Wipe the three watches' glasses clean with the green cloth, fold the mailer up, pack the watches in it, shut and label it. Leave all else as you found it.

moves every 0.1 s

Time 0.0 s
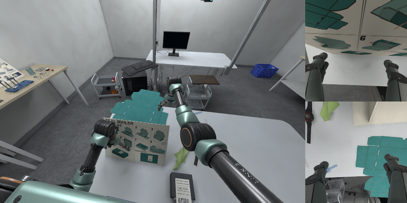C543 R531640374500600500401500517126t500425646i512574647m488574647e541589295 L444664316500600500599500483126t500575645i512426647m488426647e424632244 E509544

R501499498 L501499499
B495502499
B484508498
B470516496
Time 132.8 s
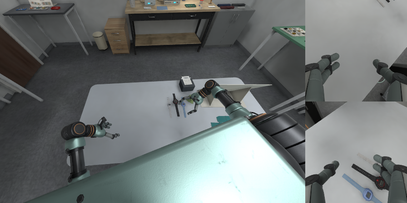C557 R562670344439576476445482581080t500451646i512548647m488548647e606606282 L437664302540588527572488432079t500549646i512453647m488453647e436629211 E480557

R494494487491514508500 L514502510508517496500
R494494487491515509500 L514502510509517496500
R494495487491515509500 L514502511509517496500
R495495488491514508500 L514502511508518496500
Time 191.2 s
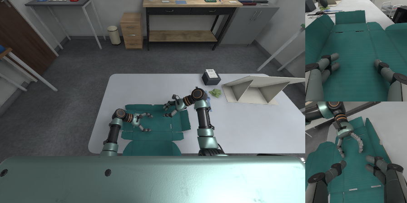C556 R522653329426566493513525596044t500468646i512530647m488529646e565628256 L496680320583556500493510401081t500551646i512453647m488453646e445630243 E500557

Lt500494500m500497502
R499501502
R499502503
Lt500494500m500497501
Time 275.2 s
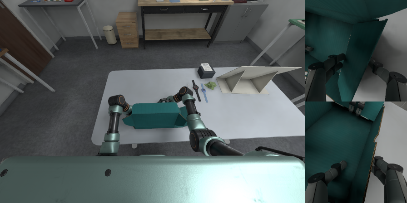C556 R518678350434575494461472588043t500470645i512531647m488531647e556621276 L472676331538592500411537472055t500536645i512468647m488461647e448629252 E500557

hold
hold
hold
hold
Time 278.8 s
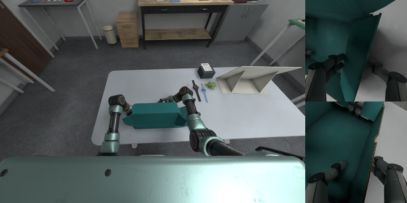C556 R518678350434575494461472588043t500470645i512530647m488531647e556621276 L472676332537593501409537482054t500536645i512467647m488462647e449629252 E500557

hold
hold
hold
hold
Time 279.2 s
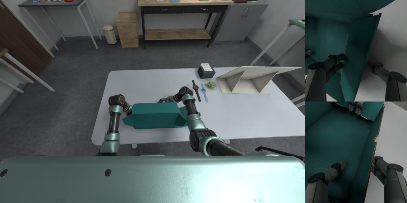C556 R518678350434575494461472588043t500470645i512530647m488531647e556621276 L471676332537593501409537482054t500536645i512467647m488462647e449629252 E500557

hold
hold
hold
Rt500486503
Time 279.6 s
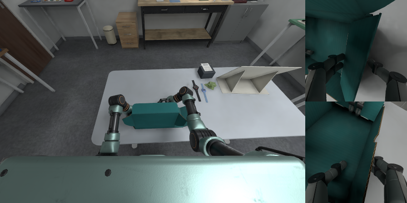C556 R518678350434575494461472588043t500470645i512530647m488531647e556621276 L471676332537593501409537482054t500536645i512467647m488462647e449629252 E500557

hold
hold
hold
hold
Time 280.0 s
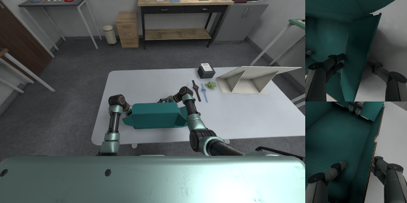C556 R518678350434575494461472588043t500470645i512530647m488531647e556621276 L471676332537593501409537482054t500536645i512467647m488462647e449629252 E500557

hold
hold
hold
hold
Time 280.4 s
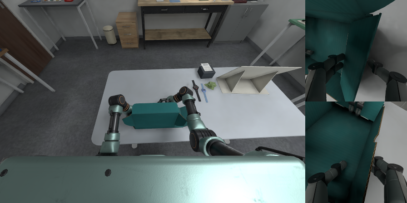C556 R518678350434575494461472588043t500470645i512530647m488531647e556621276 L471676332537593501409537482054t500536645i512467647m488462647e449629252 E500557

hold
hold
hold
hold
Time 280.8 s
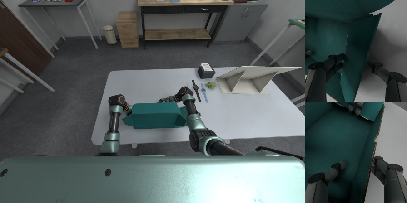C556 R518678350434575494461472588043t500470645i512530647m488531647e556621276 L471676332537593501409537482054t500536645i512467647m488462647e449629252 E500557

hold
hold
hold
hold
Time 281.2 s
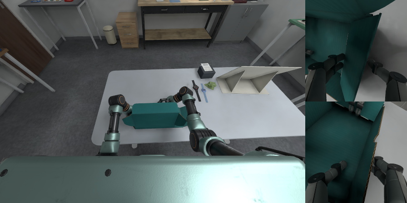C556 R518678350434575494461472588043t500470645i512530647m488531647e556621276 L471676332537593501409537482054t500536645i512467647m488462647e449629252 E500557

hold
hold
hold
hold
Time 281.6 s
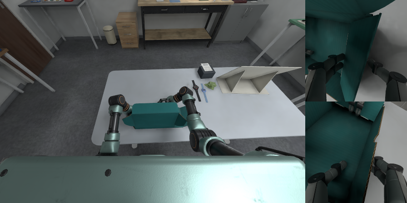C556 R518678350434575494461472588043t500470645i512530647m488531647e556621276 L471676332537593501409537482054t500536645i512467647m488462647e449629252 E500557

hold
L498497500496494500500
L498493500491489499500i500505499
L498490500489487498500i500501500m500503500
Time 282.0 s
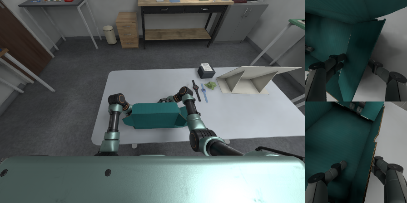C556 R518678350434575494461472588043t500470645i512530647m488531647e556621276 L471675331538593498411536473052t500536645i512469646m488463647e448628253 E500557

L499489500489487498500t500501500i500496500
L500489499489487499500i500495500
L500490499489486499500m500503500
L501495499490486499500m500504499
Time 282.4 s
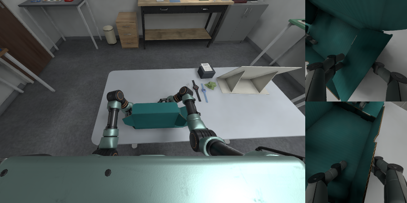C556 R518678350435575494461472588043t500470645i512530647m488531647e557621276 L472671330541591491419531450060t500540645i512465646m488461647e447628257 E500557

L503499499490486499500t500494500i500504500m500504499
L502502500489488502500t500485498i500510499m500510498
L501505501487488505500t500473495i500517497m500518497
L500508501486486506500t500463489i500522494m500528494
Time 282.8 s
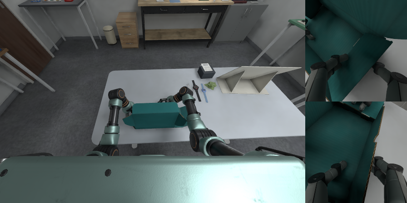C556 R518678351435575495461472588043t500470645i512530647m488531647e557621276 L472672329538590482425519437054t500538645i512478645m488457647e448627261 E500557

L500509502485484505500t500466490i500515495
L499507502488482502500t500475494i500506498m500526495
L499506502491482500500t500485498i500498501m500521497
L501504501496487499500t500495500i500490503m500499500
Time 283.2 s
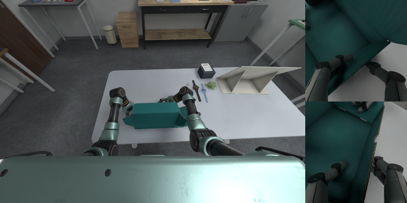C556 R518678351435576495460472588043t500470645i512530647m488531647e557621276 L471674329539588474437505423036t500529643i512483643m488469646e447626265 E500557

Lt500499501i500489503m500498500
Lt500501501i500491502m500497500
Lt500503501i500493501m500497500
Lt500503501i500494501
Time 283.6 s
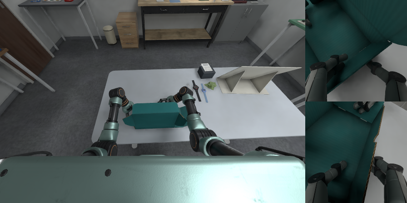C556 R518678351435575494460472588043t500470645i512530647m488531647e557621276 L471674329540588475439505421046t500532644i512472646m488465646e446626265 E500557

Lt500503501m500498500
Ri500498500 Lt500503501i500497500
Lt500503501i500498500
Li500498500
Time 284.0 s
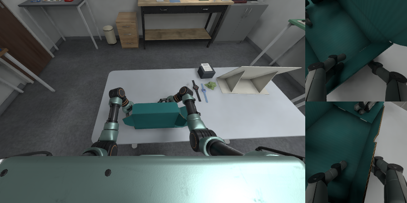C556 R518678350435575494461472588043t500470645i512531647m488531647e557621276 L471674329540588475440505420052t500535645i512469646m488464646e446626265 E500557

Lm500499500
Lt500502500
L502502500500502500500t500493499i500504500m500502500
L501502501501506501500t500480496i500513498m500511499
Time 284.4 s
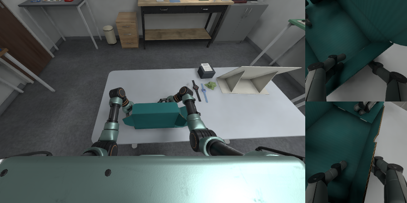C556 R518678350435575494461472588043t500470645i512531647m488531647e557621276 L471674329539588475439505421053t500535645i512469646m488463646e446626265 E500557

Ri500497499 L500501502503508502500t500469490i500522494m500521496
L501501503505508502500t500467487i500522493m500525495
L502501503506507501500t500469487i500517494m500528493
L503501504507506500500t500473489i500511497m500528492
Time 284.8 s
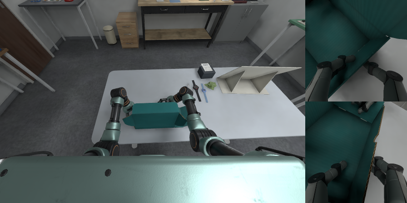C556 R518678351435576495460472588043t500470645i512530646m488531647e557621276 L470675330534591476429508430025t500522642i512491640m488470646e448626265 E500557

L503501504509506500500t500474489i500507499m500528492
L502501504510507500500t500476490i500506499m500524493
L501501504510508500500t500473489i500508498m500524493
L501502504511510500500i500509497
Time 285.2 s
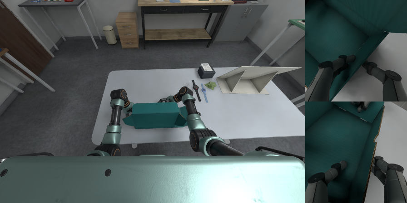C556 R518678351435575495461472587043t500470645i512531646m488531647e557621276 L470675330531594484422516440019t500519642i512492642m488475646e450627261 E500557

L501503505512510499500t500473488i500512495m500524492
L501503505512510498500t500473488i500514494
L500504505512510497500t500473487i500516493
L500504505512511496500
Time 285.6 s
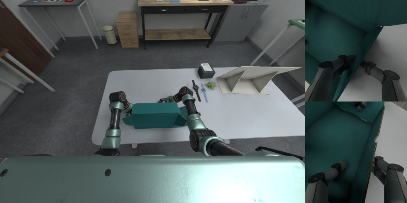C556 R518679351435575495461472587043t500471645i512531646m488531647e557621276 L470675331532594492415525454015t500517642i512491642m488479646e450628257 E500557

Rt500485503 L500505505511511496500
L500506505509512497500i500518491m500517493
L500507506507511498500
Rt500484503 L500507506507511498500t500476488i500520490m500514495
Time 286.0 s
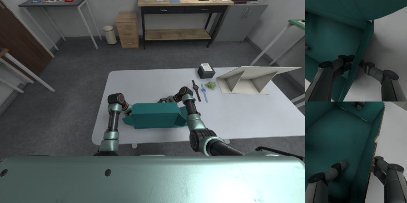C556 R518679351435575495461472587043t500471645i512531646m488531647e557621276 L469675331535594497410533472010t500514641i512490642m488484645e448628255 E500557

Ri500496500 L500507506507511498500t500477489i500515494m500519491
L500508506507512499500
L500508506507512499500
L501508506507512498500
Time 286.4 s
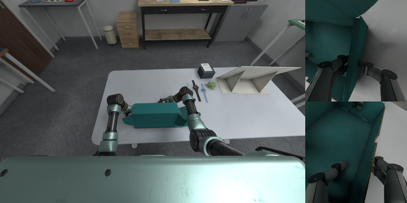C556 R518679351435575495461471587043t500471645i512531647m488531647e557621277 L468676332536593499407536489006t500511640i512488643m488486644e447629254 E500557

L501508506506510498500
Ri500495499
Rt500483503 L502507505t500483491m500516493
hold
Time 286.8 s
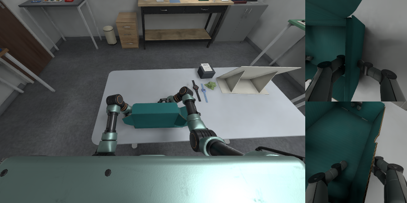C556 R518678351435575495461471587043t500471645i512531647m488531647e557621277 L468676332537593500407537496005t500509639i512487643m488487644e446629254 E500557

hold
hold
L502506505502501495500
Ri500495499 L502505505502501490500
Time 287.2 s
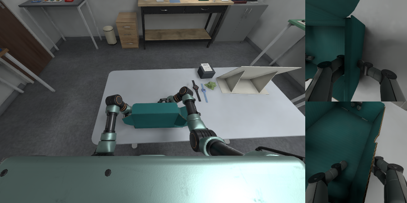C556 R518678351434575495461471587043t500471645i512531647m488531647e557621277 L468676332541591501409541497005t500509639i512487644m488487644e444629253 E500557

L502505505502500487500
L502504505501500487500
Rt500483503 L503503504501500487500
Ri500495499 L503503504501500488500
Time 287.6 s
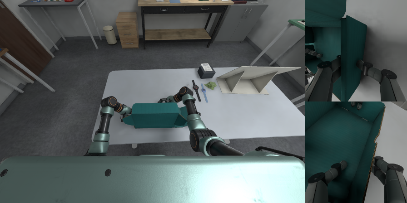C556 R518678351435576495461472588043t500470645i512531647m488531647e557621276 L468677332555583501417555496005t500508638i512486645m488486645e436629253 E500557

L504502504502500491500
Rt500483503 L505502504502500496500t500485493i500520490m500518491
Ri500495499 L505503504501500502500
L506504505501500507500
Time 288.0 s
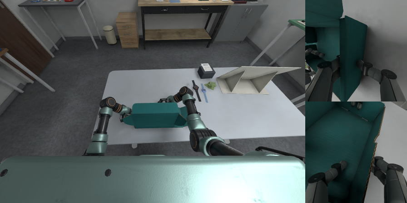C556 R518678351435576495461472588043t500470645i512531647m488531647e557621276 L468677332556583501417556497005t500508638i512486645m488486645e434629252 E500557

L506505505501501510500
L505506504501500511500
L505507504500500511500i500519491m500516492
L504508504500500510500
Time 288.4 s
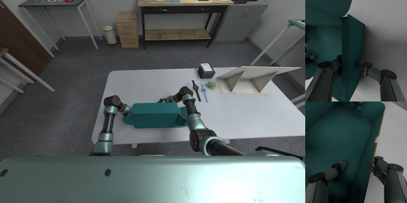C556 R518678351435576495461472587043t500470645i512531647m488531647e557621277 L468677332543590501410543497003t500508638i512488643m488487643e441629253 E500557

hold
L504507504500500503500
Rt500482502i500494499
hold
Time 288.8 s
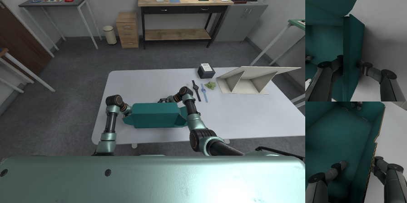C556 R518678351435576495461471587043t500470645i512531647m488531647e557621277 L468677332539592501408539497003t500508637i512488643m488487643e445629253 E500557

Lt500489496i500513495m500511496
L504506503t500496499i500505499m500504499
L504504503t500501500i500499500m500499500
L504503503t500502500i500498500m500498500
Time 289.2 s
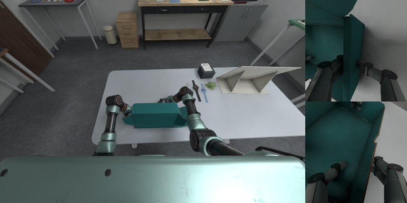C556 R518678351435575495461471588043t500470645i512530647m488531647e557621276 L468677332539592501408539497007t500509638i512486644m488485644e445629253 E500557

Rt500483503 L504501503t500503501i500498500m500498500
Ri500495499 L504499502i500498500m500498500
Rt500484503 L503497501t500501500
Li500500499
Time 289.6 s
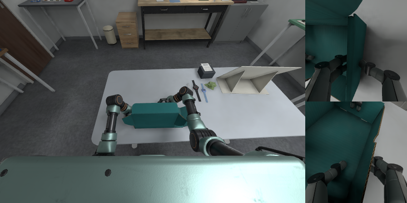C556 R518678351434575495461472588043t500470645i512530646m488531647e557621276 L469676332539592501408539497015t500514639i512482644m488482644e445629253 E500557

hold
Ri500496500 Lt500497499m500501499
hold
Rt500484503 Lt500496499i500502499
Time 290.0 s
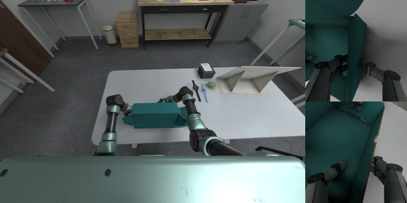C556 R518678351434575495461472588043t500470645i512530647m488531647e557621276 L469676332539592501408539497016t500515639i512482644m488481644e445629252 E500557

R497513493503497501500i500497499 Lm500502499
R497512493505495501500t500485503 Lt500495498
R496512493506494501500
R496512493505494501500 Lt500494498i500503499m500503499
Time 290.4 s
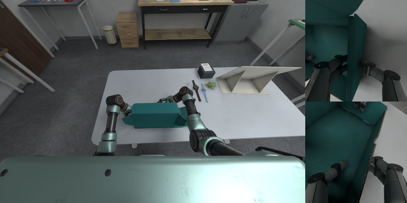C556 R518678350434575495456467584043t500470645i512531646m488531647e557621276 L469676332538592501408538497015t500514639i512482644m488482644e445629252 E500557

R496512494504496502500 Lt500494498
R497513494
R497513494502499501500
Lt500494498i500503499
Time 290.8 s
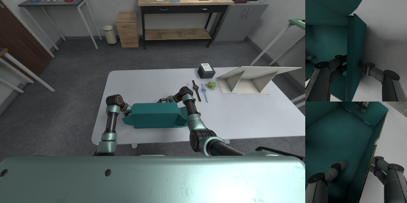C556 R518678350434575494455466582044t500470645i512532647m488531647e557621276 L469676332538592501408538497014t500513639i512483644m488482644e445629252 E500557

Lt500504505i500499502m500499502
L501501501t500494501i500508499m500508499
L501502501t500482493i500517494m500517494
Ri500494499 L500504501t500476487i500521491m500520491
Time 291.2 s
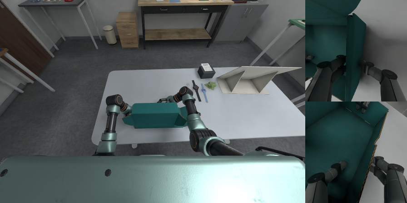C556 R518678350434575494455466582044t500470645i512532647m488531647e557621276 L468676332538592501408538497010t500513641i512486644m488485644e445629252 E500557

L501505501500501500500t500476487i500519492m500519492
Rt500485503 L502504501t500477488i500519492m500519493
L502505502
Ri500493499 L502506502500500500500
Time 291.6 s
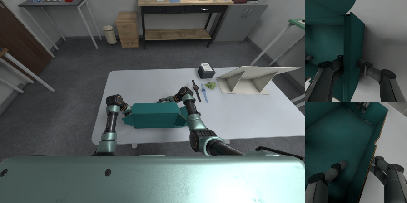C556 R518678350434575494455466582044t500470645i512532647m488531647e557621276 L468677332538593501407538497005t500509640i512488644m488488644e445629253 E500557

L502507502
hold
Ri500492499 L502506502500500500500t500481490m500518492
L503506502
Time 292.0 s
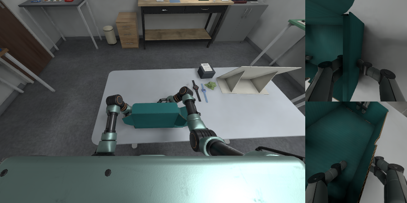C556 R518678351434575494455466582044t500470645i512532647m488531647e557621276 L468677333537593501407537497003t500508640i512488644m488488644e445629253 E500557

hold
hold
Ri500491499 L503507502
L503508502
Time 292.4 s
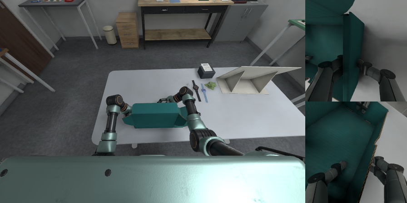C556 R518678351434575494455466582044t500470645i512532647m488531647e557621276 L468677333537593501407537497003t500508640i512489644m488488644e445629253 E500557

L503509502
L503510502
Ri500490499 L504511502
L504511502
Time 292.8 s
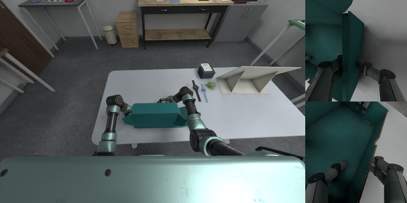C556 R518678351434575495455466582044t500470645i512532647m488531647e557621277 L468678333537593501407537497002t500508639i512488644m488488644e445629254 E500557

Ri500490498
hold
Ri500490498
hold
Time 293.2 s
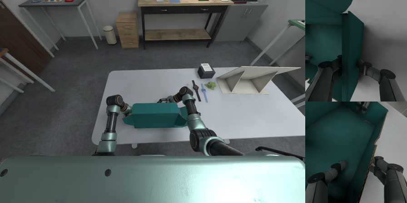C556 R518678351434575495455466582044t500470645i512532647m488531647e557621277 L468678333537593501407537497002t500507639i512488644m488488644e445629254 E500557

Ri500489498 Lt500486493i500514494m500514494
L504509502t500495498i500505498m500505498
L504507502t500501500i500499500m500499500
Ri500489497 L504505502t500502501i500498500m500498500
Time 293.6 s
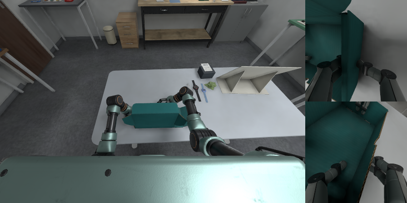C556 R518678351434575495455466582044t500470645i512531647m488531647e557621276 L468678333537593501407537497006t500508638i512486644m488485644e445629253 E500557

Rt500486503 L504503502t500504501i500498500m500498500
L504500501t500504501i500497500m500497500
L503499501t500512504i500492501m500492501
Lt500515506i500490502m500490502
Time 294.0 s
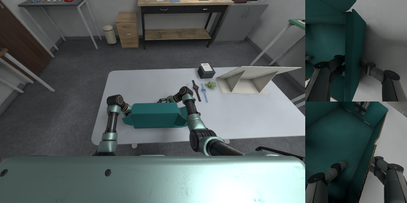C556 R517678350434575494455466582044t500470645i512531647m488531647e557621276 L469678333537593501407537497022t500518642i512479645m488479645e446629253 E500557

Lt500517506i500490502m500490502
Ri500489498 Lt500508503i500492502m500493502
L499500500t500501501i500495501m500496501
hold
